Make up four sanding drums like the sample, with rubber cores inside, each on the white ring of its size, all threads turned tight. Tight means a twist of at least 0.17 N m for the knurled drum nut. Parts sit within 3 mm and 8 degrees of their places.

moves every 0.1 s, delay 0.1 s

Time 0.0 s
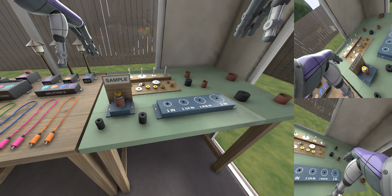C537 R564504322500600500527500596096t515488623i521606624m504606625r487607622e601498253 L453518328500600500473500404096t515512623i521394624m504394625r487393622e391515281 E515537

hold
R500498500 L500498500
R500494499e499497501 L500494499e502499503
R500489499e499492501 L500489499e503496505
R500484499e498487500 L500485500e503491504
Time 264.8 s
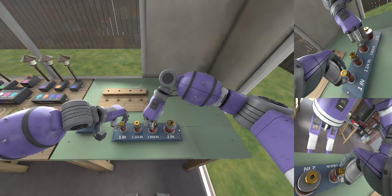C548 R509608309499600501453500412026t515527624i524567625m506567625r490540564e579560294 L470608309500600500443500418022t517471624i524435625m505434624r490457556e388562257 E500548

R500500500500450499500r500500502e462486520
R500500500500471498500
hold
hold
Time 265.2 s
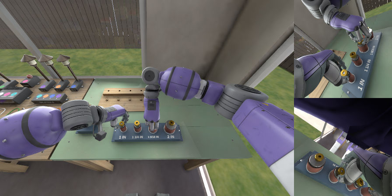C548 R509608309500600500498500400026t515526624i524568625m506568625r490540566e569557299 L471608309500600500443500418022t517471624i524435625m505434624r490457556e388562257 E500548

Rt500503500i500497500m500497500 Lt498501500i500501501m501502501r500503510
Rt500508500i500491500m500491500 Li500507501m501507501
Rt500502500i500499500m500499500 Lt499497499i500499500m501499500
Rt501510498i499497499m500497499r500500498 Lt500487497i499503498m500503498r500499501
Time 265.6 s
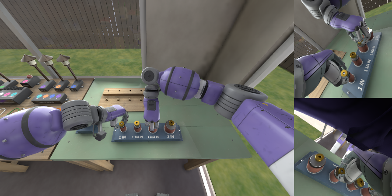C548 R509608309500600500497500400019t515529625i524563626m506563625r490540566e569557299 L470608309500600500443500418020t515473624i524438626m506437625r490460565e388562257 E500548

Rt502519493i498494497m500494496r500500497 Lt502477493i498506497m500506496r500500497
Rt502523492i498490497m500491496 Lt502477492i498510496m499510495r500500497
Rt502520493i499490497m500491496r500500497 Li499511497m499511496r500500497
Rt502521493i499488496m500489496r500500497 Lt502479493r500500497
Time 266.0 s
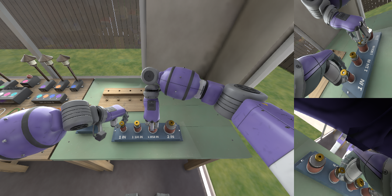C548 R509608309500600500497500400017t516532623i523564625m506564624r490540563e569557299 L470608309500600500443500418017t515468623i523437625m506436624r490460563e388562257 E500548

hold
Rr500500497 Lr500499497
hold
Rr500501497 Lr500499497
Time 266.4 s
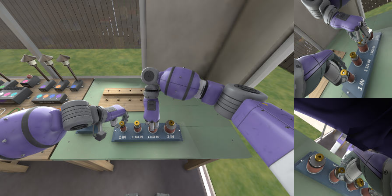C548 R509608309500600500497500400016t516532624i524563625m506563624r490540559e569557299 L470608309500600500443500418016t515468624i524437625m506437625r490459559e388562257 E500548

hold
R500500500500502500500 L500500500500502500500
R500500500500509500500r500501499 L500500501500509500500r500499499
R500500499500516501500 L500500501500516500500
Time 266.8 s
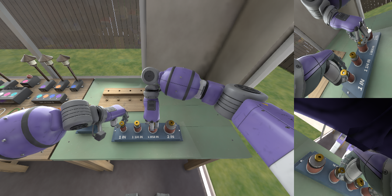C548 R509608309500600500495501400016t516532624i525563625m506563625r490541557e569557299 L470608309500600500440500420016t515468624i524437625m505437625r490459557e388562257 E500548

R500500499500519501500 L501500501500519500500
R500500499500519500500t502522492r499501499 L501500500500519500500
R500500500500519500500 L500500500500519500500
R500500500500519500500e515500494 L500500500500519500500
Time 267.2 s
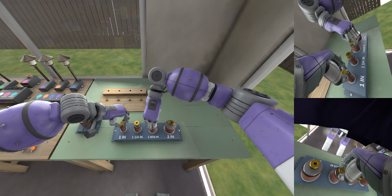C548 R509608309500600501467501406016t514531624i525562625m507563625r490543556e575558297 L470608309500600500420500439016t518468624i524437625m505438624r490458556e387559258 E500548

R500500500500519501500 L501500500500519500500
R500500500500519501500 L501500500500519499500t498478492m500507497r500499499
R499500500499519501500 L501500500500519499500
R499500500499519500500t506522491i498491497m499489495 L501500500500519500500
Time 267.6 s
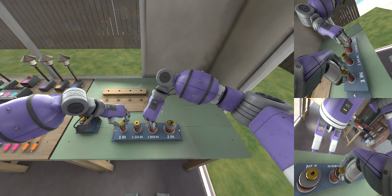C548 R509608309500600501442501419016t513531624i525562624m507564625r489543556e582559294 L470608309500600500407500464016t518469624i524437625m505439624r490457556e387557260 E500548

R499500500500519500500 L501500500500520500500
R499500500500518500500 L501500500500518500500
R499500500500513501500t508523492 L501500500500513500500t496478492m501507497
R499500500500508501500 L501500500500509500500
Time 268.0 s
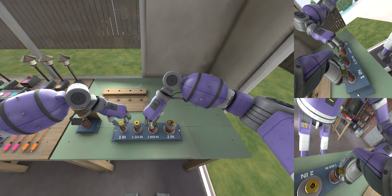C548 R509608309500600500421500438016t512531623i525562624m506563624r489543556e588561289 L470608309500600500400500491016t519468624i524437625m505439624r490457555e389557264 E500548

R499500500500506500500 L501500500500507500500
R500500499500507500500 L501500500500507500500
R500500499501506500500 L501500500500507500500t494478492
R499500500500506500500 L501500500500507500500
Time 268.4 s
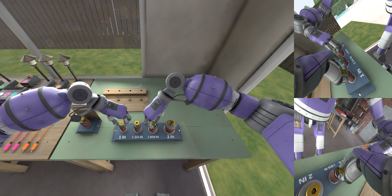C548 R509608309500600500416500446016t514531624i525561624m506562624r489543556e590561288 L470608309500600500400500501016t519469624i524437625m506439624r490457555e390558265 E500548

R499500500500506500500t507524491e505497498 L501500500500507500500
R499500500500506500500 L501500500500506500500
R499500500500506500500 L501500500500506500500t493478492
R499500500500507501500 L501500500500507501500
